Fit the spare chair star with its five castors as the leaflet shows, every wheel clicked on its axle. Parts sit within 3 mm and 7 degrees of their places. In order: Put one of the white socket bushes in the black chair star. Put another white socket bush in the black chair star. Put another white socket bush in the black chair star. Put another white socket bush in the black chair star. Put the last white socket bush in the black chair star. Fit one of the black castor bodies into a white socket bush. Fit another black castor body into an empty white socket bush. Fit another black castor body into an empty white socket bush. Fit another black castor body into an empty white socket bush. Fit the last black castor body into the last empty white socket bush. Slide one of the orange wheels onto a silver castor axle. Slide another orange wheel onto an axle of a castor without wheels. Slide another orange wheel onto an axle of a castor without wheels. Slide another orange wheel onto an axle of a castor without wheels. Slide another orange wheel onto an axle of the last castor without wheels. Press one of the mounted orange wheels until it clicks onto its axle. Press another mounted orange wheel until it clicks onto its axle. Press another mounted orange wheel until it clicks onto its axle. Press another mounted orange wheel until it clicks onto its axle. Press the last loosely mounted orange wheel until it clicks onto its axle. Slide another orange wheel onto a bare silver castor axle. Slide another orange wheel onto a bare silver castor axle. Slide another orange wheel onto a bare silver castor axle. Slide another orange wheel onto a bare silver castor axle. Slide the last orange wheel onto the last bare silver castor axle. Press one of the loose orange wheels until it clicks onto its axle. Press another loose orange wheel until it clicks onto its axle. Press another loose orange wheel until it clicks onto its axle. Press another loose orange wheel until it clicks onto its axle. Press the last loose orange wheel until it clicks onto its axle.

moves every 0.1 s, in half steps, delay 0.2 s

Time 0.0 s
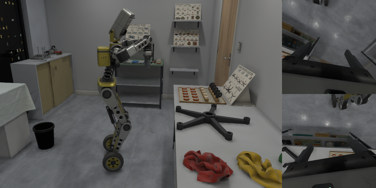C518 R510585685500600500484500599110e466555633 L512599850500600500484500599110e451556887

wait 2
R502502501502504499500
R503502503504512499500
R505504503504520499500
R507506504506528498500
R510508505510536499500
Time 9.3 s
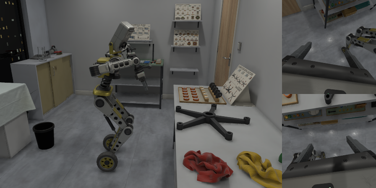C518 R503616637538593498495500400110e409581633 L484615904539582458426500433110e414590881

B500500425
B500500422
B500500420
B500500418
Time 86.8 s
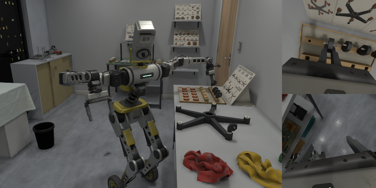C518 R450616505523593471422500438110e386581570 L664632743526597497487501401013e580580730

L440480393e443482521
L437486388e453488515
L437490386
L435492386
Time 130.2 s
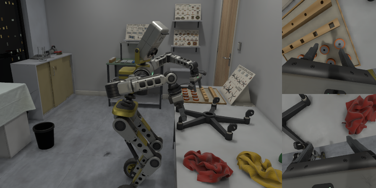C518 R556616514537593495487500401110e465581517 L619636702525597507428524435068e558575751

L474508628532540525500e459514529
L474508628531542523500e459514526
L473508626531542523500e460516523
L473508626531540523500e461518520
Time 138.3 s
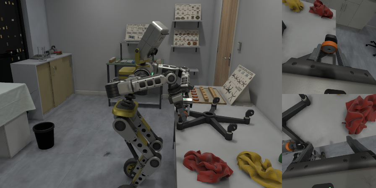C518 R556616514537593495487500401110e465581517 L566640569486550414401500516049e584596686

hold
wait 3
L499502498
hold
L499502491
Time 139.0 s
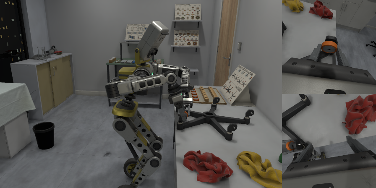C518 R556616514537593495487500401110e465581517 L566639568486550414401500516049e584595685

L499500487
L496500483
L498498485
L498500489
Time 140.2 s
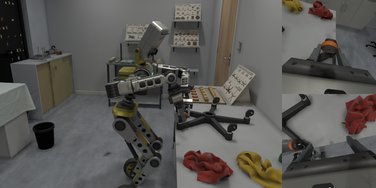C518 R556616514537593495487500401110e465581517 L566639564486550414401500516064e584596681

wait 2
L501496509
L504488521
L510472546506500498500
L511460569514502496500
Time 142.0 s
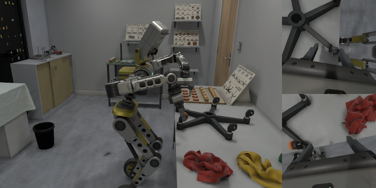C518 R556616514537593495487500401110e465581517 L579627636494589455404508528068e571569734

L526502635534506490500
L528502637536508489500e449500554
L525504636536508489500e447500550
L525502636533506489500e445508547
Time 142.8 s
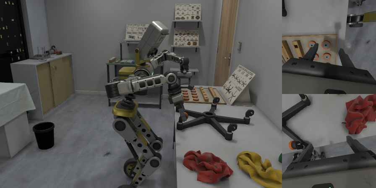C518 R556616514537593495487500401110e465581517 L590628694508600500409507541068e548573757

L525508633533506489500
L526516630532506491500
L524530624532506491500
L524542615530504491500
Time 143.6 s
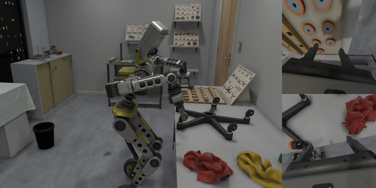C518 R556616514537593495487500401110e465581517 L600638744523589539413501549068e530586766

L503514512
hold
hold
hold
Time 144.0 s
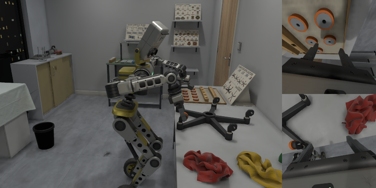C518 R556616514537593495487500401110e465581517 L601644750524587544413500549068e529586767

L501500502
hold
hold
hold
L501506502
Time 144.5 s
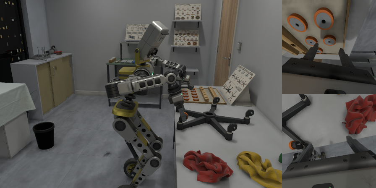C518 R556616514537593495487500401110e465581517 L602644750524587544413500549068e529586767

L502512503
L505524508
L508534512
L508540516
L507536515
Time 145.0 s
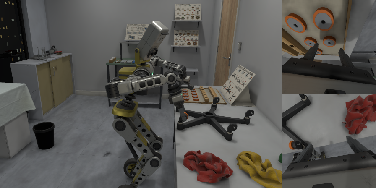C518 R556616514537593495487500401110e465581517 L602648752524587544413500549068e530587766

L506526510
L503516505500502500460
L502508503500502500460
L501504502500500500460
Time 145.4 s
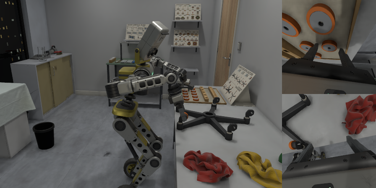C518 R556616514537593495487500401110e465581517 L604654754524587544413500549068e531587766

L500502500500500500490
L500502500500500500490
L500502500500500500490
hold
hold
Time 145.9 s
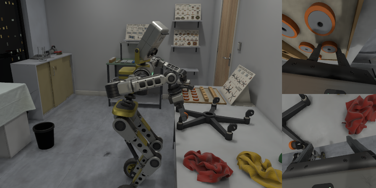C518 R556616514537593495487500401110e465581517 L604655754525587544413500550049e531587766

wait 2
L500492500
L498482497497500499500
L493464478489498502500
L487450456483496506500
L481448425471494511500
L473456398461492513500
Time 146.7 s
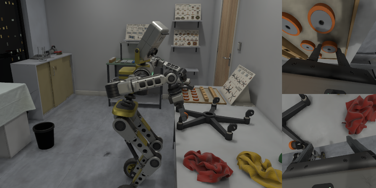C518 R556616514537593495487500401110e465581517 L603650751523589539413501549049e530587767

L467466381453490516500
L464476373450490518500e521484492
L464486369448490519500e522482491
L464494364446490520500
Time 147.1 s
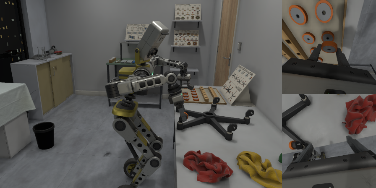C518 R556616514537593495487500401110e465581517 L597641729512598513410506542049e533584765

L463498363445490518500
L463498363445490518500
L464496364444488519500
L465496363444488519500e524500489
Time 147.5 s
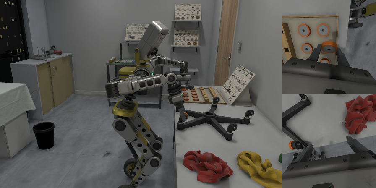C518 R556616514537593495487500401110e465581517 L590639704501598480406508534049e536582764

L466496365445488518500e531500485
L466498368445490518500
L466502372447490517500
L472504381451490517500
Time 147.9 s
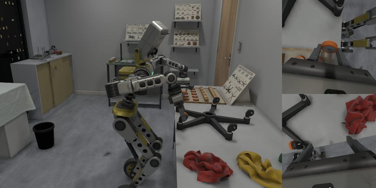C518 R556616514537593495487500401110e465581517 L582638672491579440403506522049e544583761

L476506399461490513500
L482506419472492508500
L488504444484496505500e534512476
L493502462492498503500e528500480
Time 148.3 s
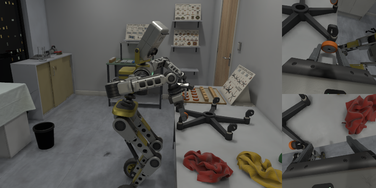C518 R556616514537593495487500401110e465581517 L576639651488557419401501516049e551587757

L498500478e518500484
L497500488
L498500494
hold
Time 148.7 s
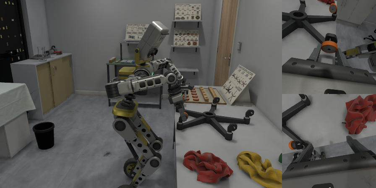C518 R556616514537593495487500401110e465581517 L575639641488551415401500514049e558589752

hold
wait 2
L502500496
L503498493
L503498493
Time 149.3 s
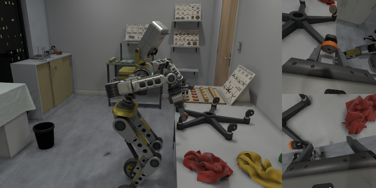C518 R556616514537593495487500401110e465581517 L574640641488551415401500514049e558589752

hold
L500500500
hold
hold
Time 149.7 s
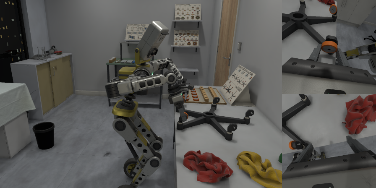C518 R556616514537593495487500401110e465581517 L575639640488551415401500514049e559588751

L497500492
L498500485
L497500481
L496500483
hold
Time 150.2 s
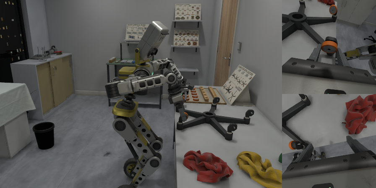C518 R556616514537593495487500401110e465581517 L574639638488551415401500514049e560588750

hold
L500500500
hold
hold
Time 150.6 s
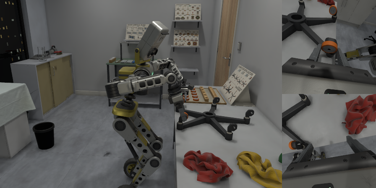C518 R556616514537593495487500401110e465581517 L574639636488551415401500514049e562588749

L500500496
L499500491
hold
hold
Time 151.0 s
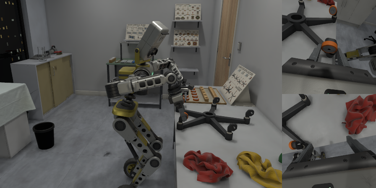C518 R556616514537593495487500401110e465581517 L574639635488551415401500514049e562588748

hold
L500500500500500500515
hold
hold
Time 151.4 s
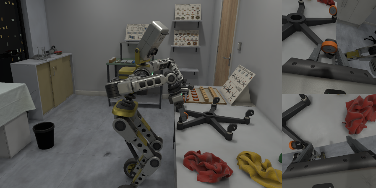C518 R556616514537593495487500401110e465581517 L574639635488551415401500514064e563587748

hold
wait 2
L501494509
L503488519
L509482540502500499500
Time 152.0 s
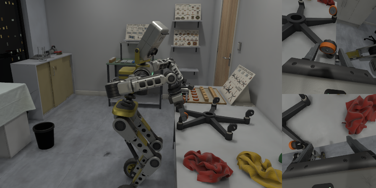C518 R556616514537593495487500401110e465581517 L574639635488551415401500514064e562587748

L514480560507500500500
L525488584519500497500
L538498604533500496500
L549508618542500495500e458472524
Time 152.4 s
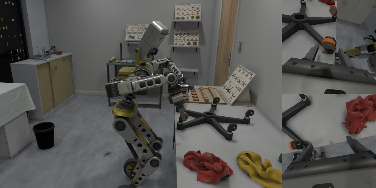C518 R556616514537593495487500401110e465581517 L576636645488554417401500514064e553585756

L553512625546500494500e465476520
L554512629549500495500e474482514
L553512632551500494504e482488509
L556512633551500494500e492486503
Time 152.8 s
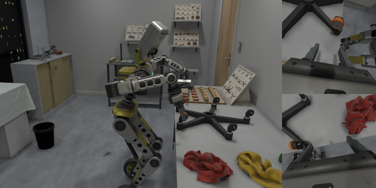C518 R556616514537593495487500401110e465581517 L585637667491574433401500514064e546582760

L556512633551500494500e501484497
L557510634551500494500
L555508635551500494500
L555506635552498493500
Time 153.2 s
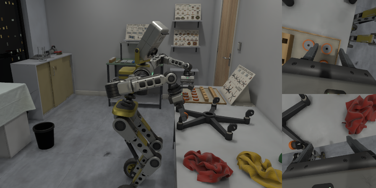C518 R556616514537593495487500401110e465582517 L598639699495594467401500513068e544579761

L556504633552500493500
L556504633551500494500e519486488
L555504635551500494500
L555502635550500492500
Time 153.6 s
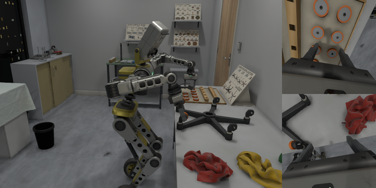C518 R556616514537593495487500401110e465581517 L608640724499600498401500513068e546578760

L554502629550500492500
L549508614543500494500
L538512594535502495500
L525514565524502497500
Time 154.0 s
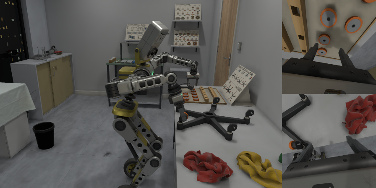C518 R556616514537593495487500401110e465581517 L619641752503594533401500512068e550576757

L515512535512500497500e510516496
L509506514506500498500
hold
hold
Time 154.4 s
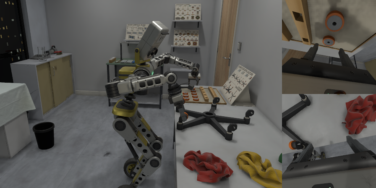C518 R556616514537593495487500401110e465581517 L625643766506587548401500512068e553578755

hold
hold
L501506502
L502514506
